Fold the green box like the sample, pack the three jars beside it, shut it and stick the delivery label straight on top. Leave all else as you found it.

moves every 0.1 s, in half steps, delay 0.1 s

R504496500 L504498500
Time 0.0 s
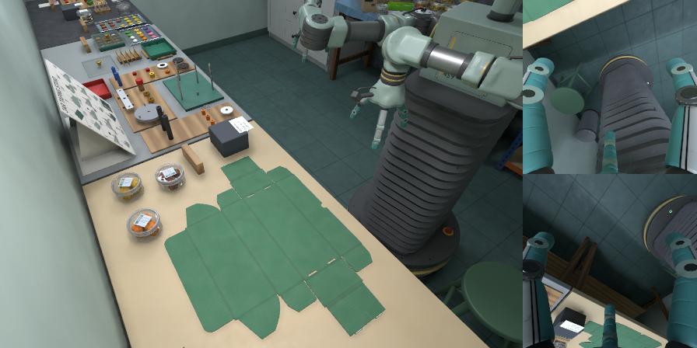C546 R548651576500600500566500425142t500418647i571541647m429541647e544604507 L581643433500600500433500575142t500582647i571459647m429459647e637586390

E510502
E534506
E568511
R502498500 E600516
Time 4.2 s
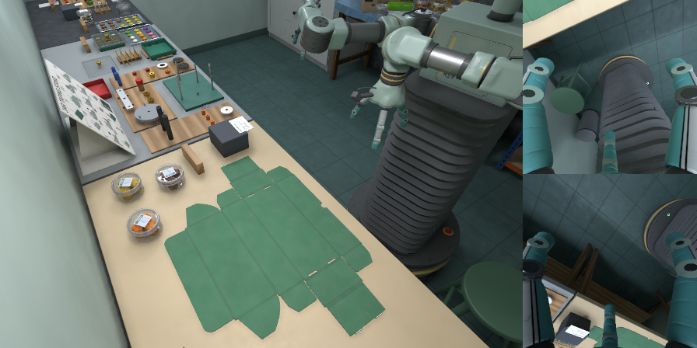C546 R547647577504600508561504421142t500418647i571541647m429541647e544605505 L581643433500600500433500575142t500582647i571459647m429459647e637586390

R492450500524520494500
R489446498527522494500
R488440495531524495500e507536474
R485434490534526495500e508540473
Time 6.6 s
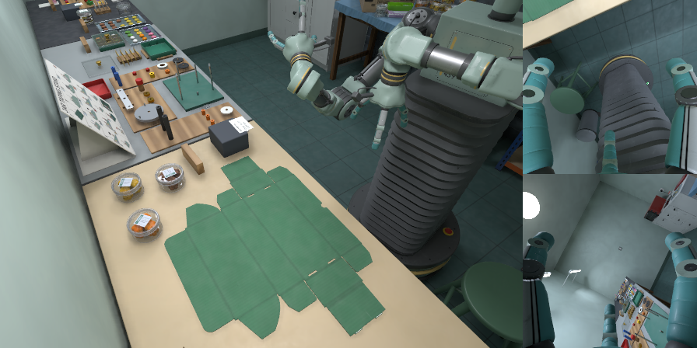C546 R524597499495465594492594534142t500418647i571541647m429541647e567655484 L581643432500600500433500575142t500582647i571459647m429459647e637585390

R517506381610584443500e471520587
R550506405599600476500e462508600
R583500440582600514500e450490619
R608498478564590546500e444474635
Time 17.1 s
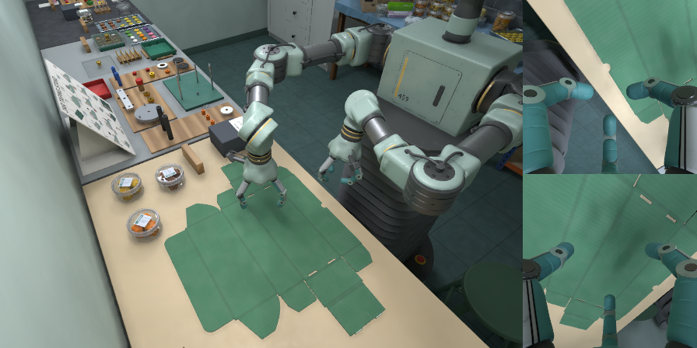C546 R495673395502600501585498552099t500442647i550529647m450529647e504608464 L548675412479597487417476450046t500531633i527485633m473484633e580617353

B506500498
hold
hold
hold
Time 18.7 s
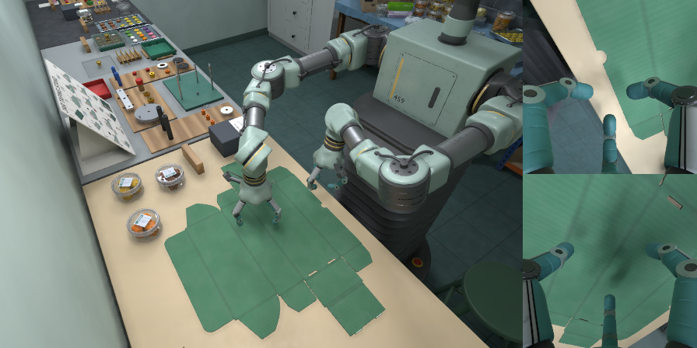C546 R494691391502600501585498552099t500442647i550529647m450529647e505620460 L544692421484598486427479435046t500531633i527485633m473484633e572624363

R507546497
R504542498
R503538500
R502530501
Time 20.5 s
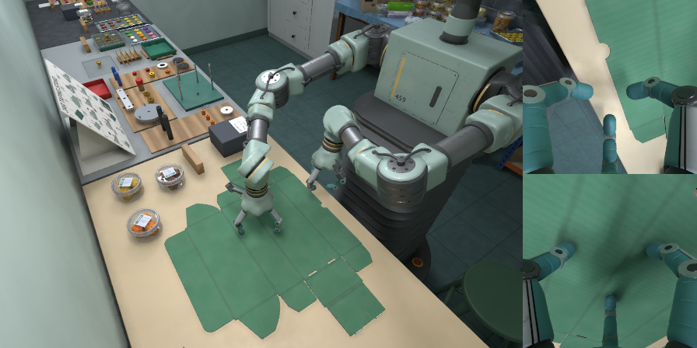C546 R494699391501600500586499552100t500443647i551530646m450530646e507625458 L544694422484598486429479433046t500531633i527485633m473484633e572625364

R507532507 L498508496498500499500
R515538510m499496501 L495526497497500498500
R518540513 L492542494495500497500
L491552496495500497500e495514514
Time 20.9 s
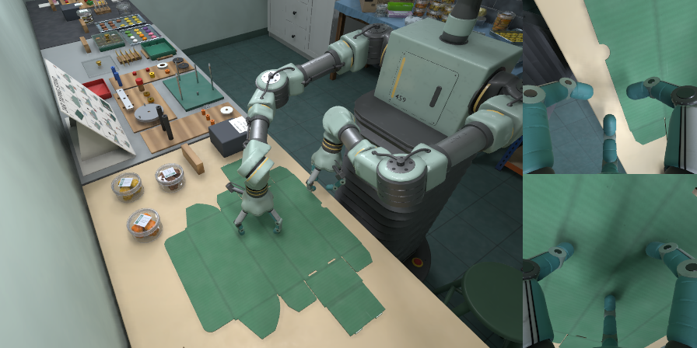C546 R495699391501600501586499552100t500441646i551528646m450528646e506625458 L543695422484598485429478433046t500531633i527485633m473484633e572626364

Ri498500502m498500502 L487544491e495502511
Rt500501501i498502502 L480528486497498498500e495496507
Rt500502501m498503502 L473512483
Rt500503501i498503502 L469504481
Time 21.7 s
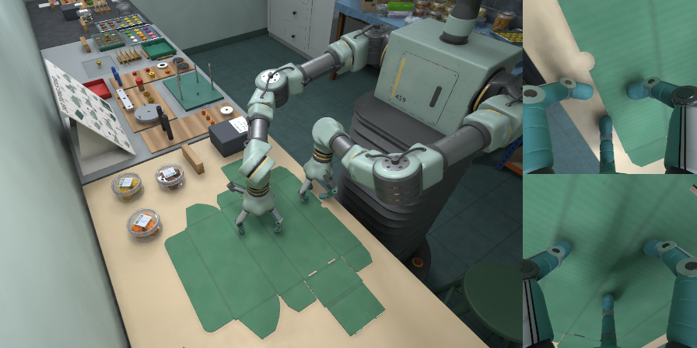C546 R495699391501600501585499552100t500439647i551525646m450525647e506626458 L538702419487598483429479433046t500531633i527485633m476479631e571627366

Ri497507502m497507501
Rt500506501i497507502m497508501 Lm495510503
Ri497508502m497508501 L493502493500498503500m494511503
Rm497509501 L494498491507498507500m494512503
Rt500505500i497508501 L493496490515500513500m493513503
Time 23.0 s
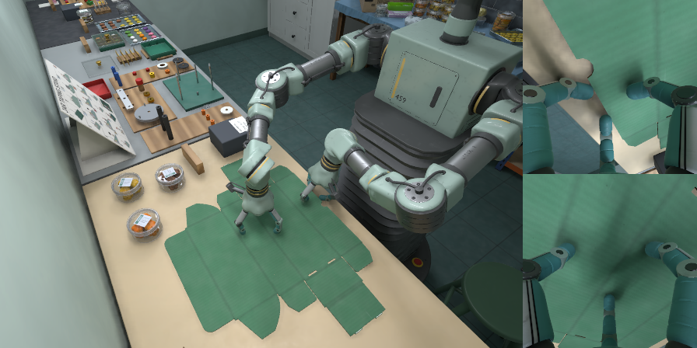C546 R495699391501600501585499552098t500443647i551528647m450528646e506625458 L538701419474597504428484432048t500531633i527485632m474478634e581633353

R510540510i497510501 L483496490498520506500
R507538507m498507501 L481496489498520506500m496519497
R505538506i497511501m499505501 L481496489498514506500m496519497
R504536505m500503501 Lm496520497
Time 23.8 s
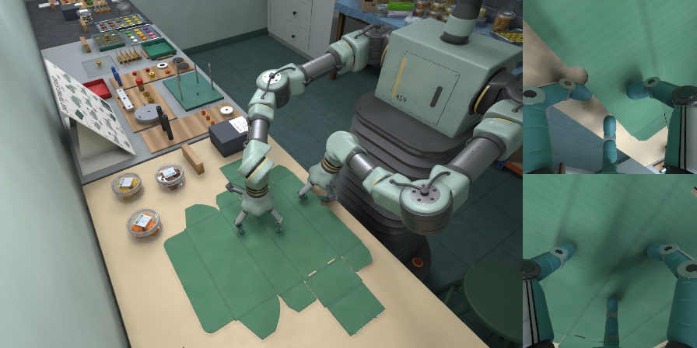C546 R494699391501600501585499553103t500443647i550531647m448535646e507625457 L537701419473596508419481444048t500531633i526484632m471483633e582633351

Rt500511500i485491500m513489501 L490496498495520507500
Rt500510500i487494501m511491501 L496494499495522507500m501517495
R505536506t500508500i490496501m509493501 L497484500498516506500m501516495
Rt500505500i492497501m506494501 L496472499499510504500
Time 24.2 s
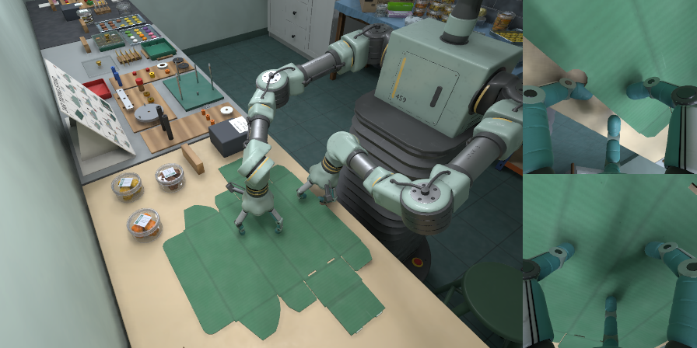C546 R495699391501600500585499553101t500443646i551527646m448532646e506626458 L537701419471595509414478453046t500531633i527485632m469490632e582632351

Rt500503500i494498501m505495501 L495460497499504502500m503492502
Rt500502501i495499501m503495501 L489450492496502499500i500505499m503484504
Rt500501501i496499501m502496501 L479444488494500498500i499506498m502485504
Ri497500502 L471442482493500495500m501491502
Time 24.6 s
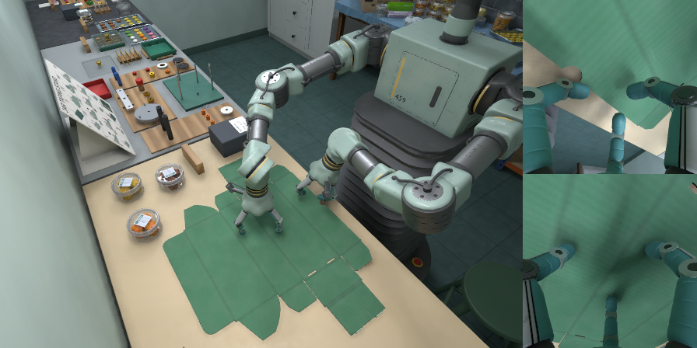C546 R495699391501600500585499553101t500444646i551527645m448532646e506626458 L536695419470595509413477457047t500531633i528480635m473491632e581626351

Rt500501500m501497501 L460444477491500496500i499508497
Rt500500501i498501502 L460450474491498496500i497509496
L478470487489492495500i497511496m500499500
Ri498501501 L507492505489486492500i497513496
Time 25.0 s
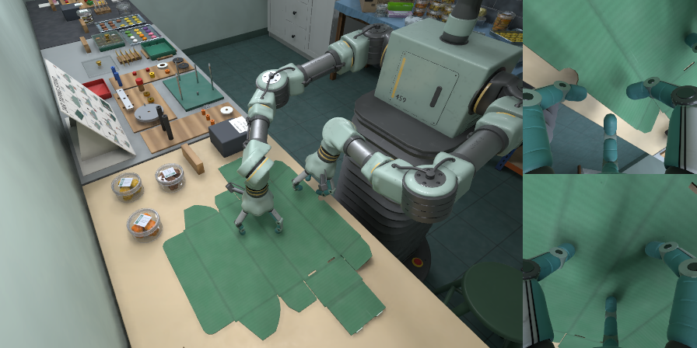C546 R495699391501600500585499552101t500443646i551527646m448532646e506626458 L532688416473596505412478457049t500531633i527477634m474485633e579619352

L532510520485482490500i497513496
Rt500499500m500497501 L545516527484480488500i498513496
Rt500499500m500497501 L538512522487484491500i498510496
Li501499501
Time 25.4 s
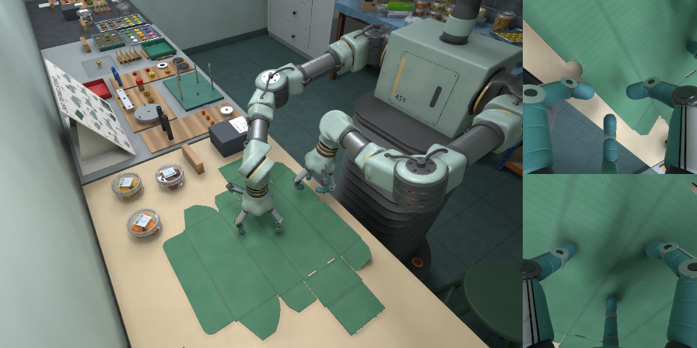C546 R495699391500600500585500552101t500444647i551528645m448532646e506626458 L535689418477597497415479451044t500531633i526489631m473485633e575618357

Li501493503
hold
hold
hold
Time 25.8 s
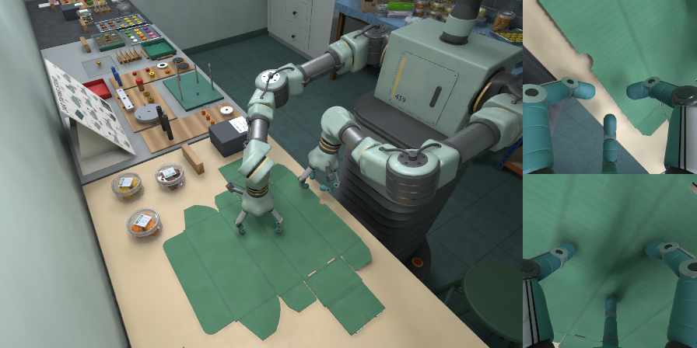C546 R495699391501600500585500552101t500444646i551528645m448532646e506626458 L538690420480598492417479448045t500531633i526486632m473485633e573618360

hold
Li500499500
L500500500
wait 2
L529506466496500502500
L557512430492498504500
L580518400491496506500
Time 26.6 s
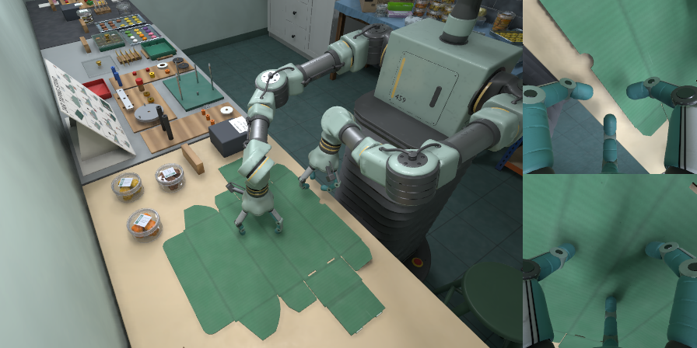C546 R495699391501600500585500552101t500444646i551528645m448532646e506626458 L539690419480598492417479449045t500531633i526484633m473485633e574618359

L588520389491496506500e571490410
L585526386491498509500
L577532388491498509500
L556542393491498509500
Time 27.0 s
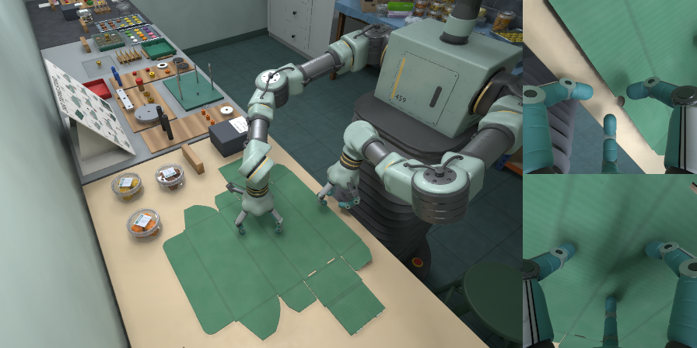C546 R495699391501600500585500552101t500444646i551528645m448532646e506626458 L552693402476596487419473448045t500531633i526484633m473485633e584617346

L534544404491498509500
L504528425
L481504447
L468474465
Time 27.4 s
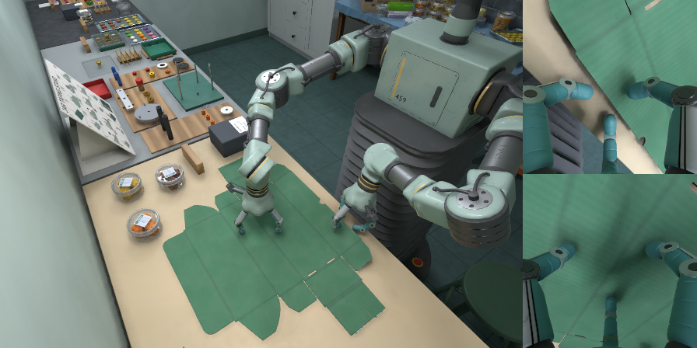C546 R495699391500600500585500552101t500444646i551527645m448532646e506626458 L559700386472594482421467449045t500531633i526484633m473485633e596619335

L464452475501500498500
L460442474503500495500
L454444472506500492500e506448492
L444450465508500489500i501503500e505456493
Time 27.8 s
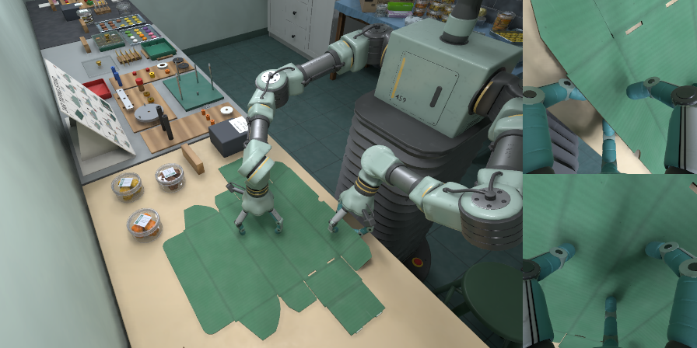C546 R495699391500600500585500552101t500444646i551527645m448532646e506626458 L554695381472594482421467449047t500531633i526482633m473483633e599615332

L436460462508500489500m500504499
L431470459507500490500i500505499
L428482456m499505499
L428496456i499505499m499505499
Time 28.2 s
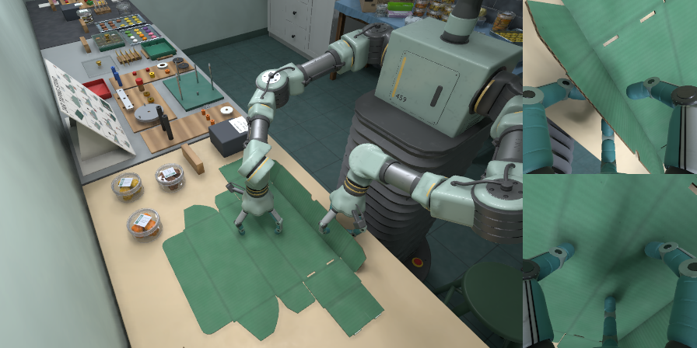C546 R495699391501600500585500552101t500443646i550527645m448531646e506625458 L546688376478597486419474448048t500531633i528482633m474482633e599609332

L430510458m499505500
L436522462m499505500
L446532469i499504500
L457536474
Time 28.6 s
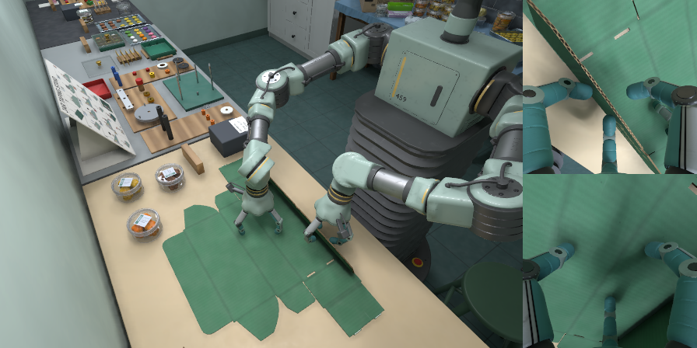C546 R495699391501600500585500552101t500443646i550527645m448531646e506625458 L536689370480597487418476448046t500531633i527484632m473484632e598610333

L467540481m499504500
L479532488
L484522491
Lm499503502
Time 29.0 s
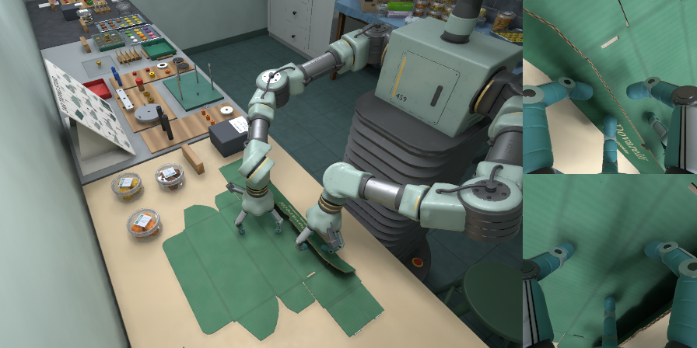C546 R495699391500600500585500552101t500442646i550526645m447530646e507626458 L531693367480597487418476447046t500531633i527485631m473485631e596613334

Lm499503503
Li499504503
Lm499504504
hold
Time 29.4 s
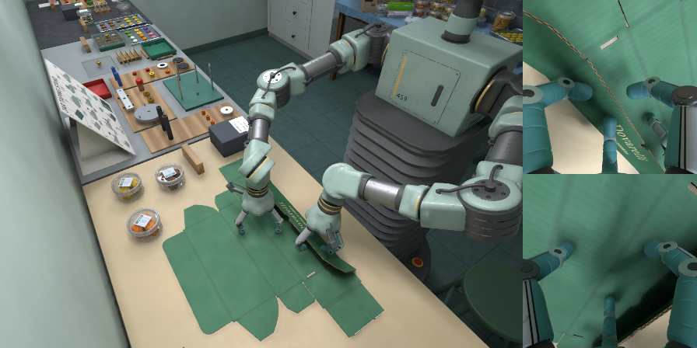C546 R495699391501600500585500552101t500442646i550526645m447529646e507626458 L531693367480597487418476448046t500531633i528484631m473484630e596613335

Li499504503
Lm498504504
Li498504503
hold
Li498504503m498503504
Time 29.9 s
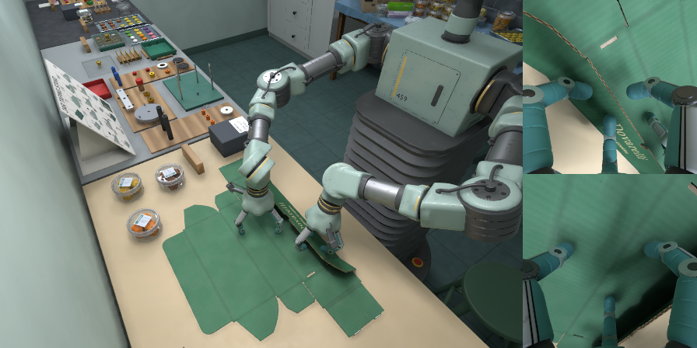C546 R495699391501600500585500552101t500442646i550526645m447529646e507626458 L531693367480597487418476448046t500531633i528484632m474485632e596613335

hold
Li498503503m497503504
hold
L493514495i498503502
L507496505m497503503
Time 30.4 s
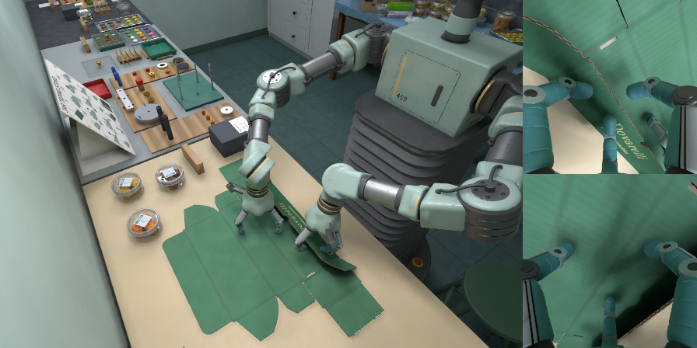C546 R495699391501600500585500552101t500442646i550526645m447530646e507626458 L531693367479597487418476448046t500531633i527485633m474485633e596613335

L523474516
L542464530
L559462541i499501500m497501501
L573472549i500499499
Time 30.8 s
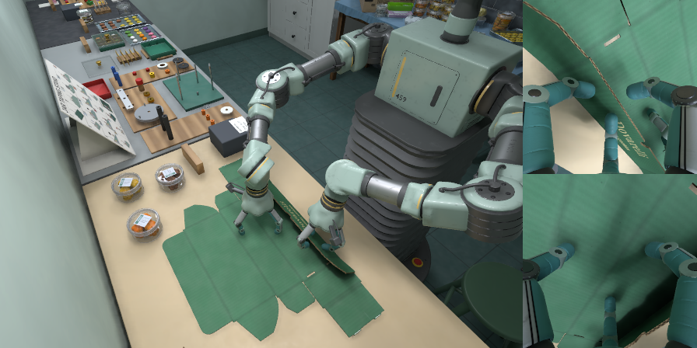C546 R494699390501600500585500552101t500443646i550528645m448531646e506625458 L535689369479597487418475448044t500531633i526487635m472487635e598610333

L575476550i501498498m498499500
L566464542m499499499e512470494
L550448533i501498499m501498498e511456495
L532452520m502498498
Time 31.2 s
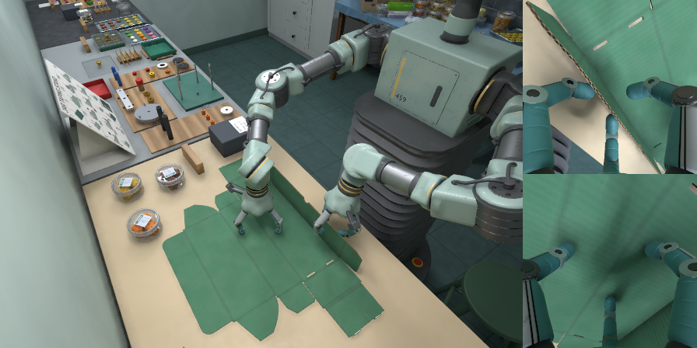C546 R494699390500600500585500552101t500443646i550527645m447531646e506626458 L546684376478597487419475448046t500531633i526486633m471486634e600605332

hold
Lm501499499
hold
hold
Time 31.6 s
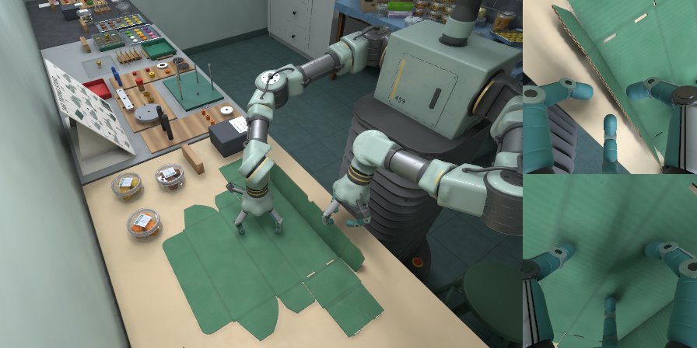C546 R495699391500600500585500552101t500443646i550527645m447531646e506626458 L549679378479597487419475448046t500531633i527485633m473485633e601602331

R507536500 L488490458506510492500t500498500i496502500m504502500
R508534496 L478480413510520485500t500497500i495503500
L470470373517528480500m504502500
R508536496 L469466360519532479500t500494500i496503500m504502500
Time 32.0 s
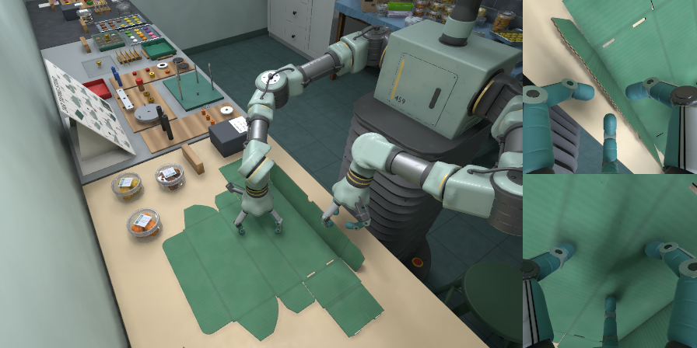C546 R494699390500600500586500552101t500443646i551528645m448532646e507626457 L547678371483598491414481452039t500528633i523486633m476486633e606601328

L468468365518534481500t500497499i498502499m502501499
L468474375516538484500t500493497i492505495m508505496
L471486396512542489500t500500499i498501499m502501499
L470498418511544495500t500496498i493504497m507504497
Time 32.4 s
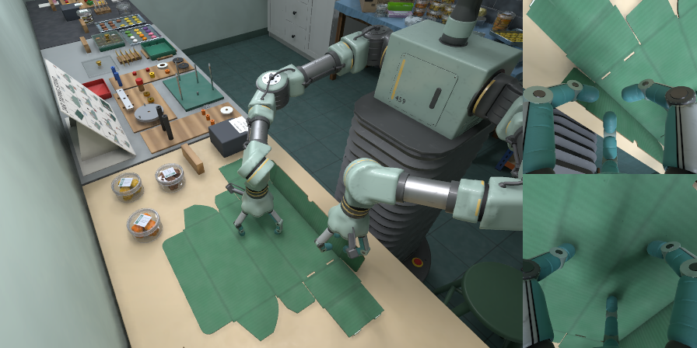C546 R494699390500600500586500552101t500444646i553529645m450533646e507626457 L543673352492600501407493465031t500524632i519489631m479488631e611599326

L471512440507548500500t500501502i503498503m498499503
L473522459504550505500t500499500i498501500m502501500
L473528469503552507500t500501501i504497502m497498502
L475530473500552507500t500501501i503498501
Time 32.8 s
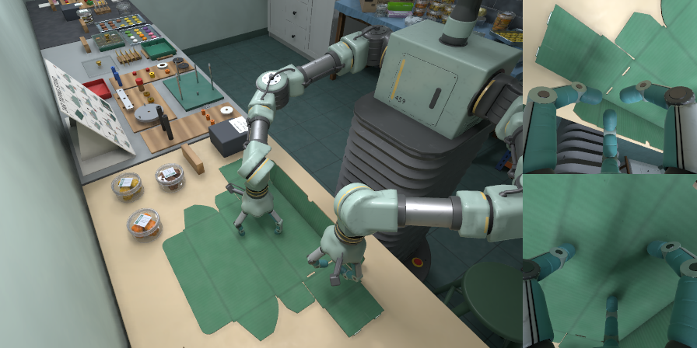C546 R494699390500600500586500552101t500444646i553529645m450533646e507626457 L539674341495600508401496489026t500522632i517490631m482490632e609600327

L477530474500550507500
L477530477501550508500
L480532476501550508500
L480532476501552508500
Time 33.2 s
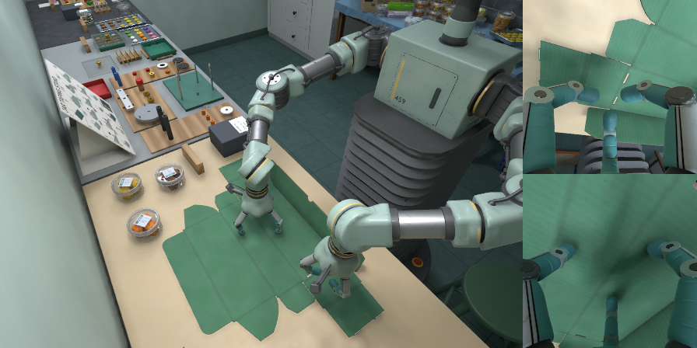C546 R494699390500600500586500552101t500444646i553529645m450533646e507626457 L535679337494599510402492517030t500523633i520489632m481489632e607604328

L480532476500552510500
L480532476500552510500
L481532475500550510500
L484532474500550510500
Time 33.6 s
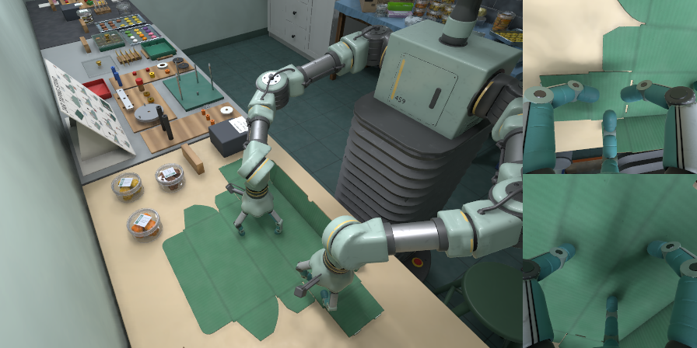C546 R494699390500600500586500552101t500444646i553529645m450533646e507626457 L532684334492599513411487544030t500523633i520489632m480489632e604608329

L484532471499550512500
L485532472499550512500
L484532474499550512500
L486536475499548512500
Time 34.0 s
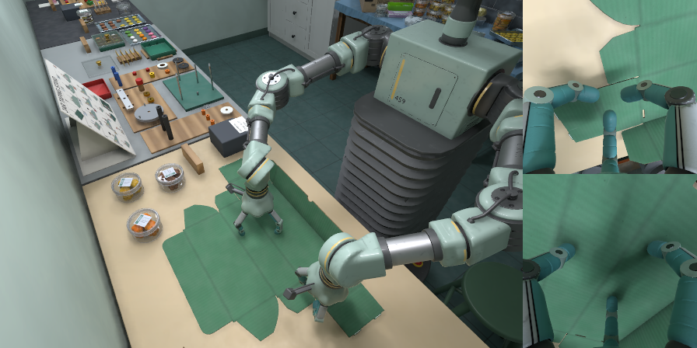C546 R494699390500600500586500552101t500444646i553529645m450533646e507626457 L529690329490598516430482569030t500523633i520489632m480489632e601614331

L487542481499538509500
L488548489498528506500
L490556498
L490558508499508502500
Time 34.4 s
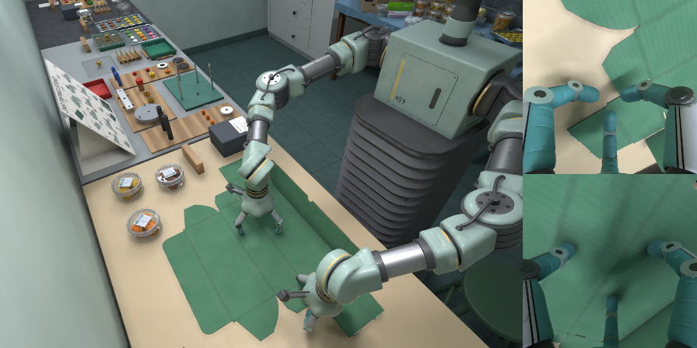C546 R494699390500600500586500552101t500444646i553529645m450533646e507626457 L527696326489598517446479582030t500523633i520489632m480489632e598620333

L486544520
L481526531
L482510526
hold
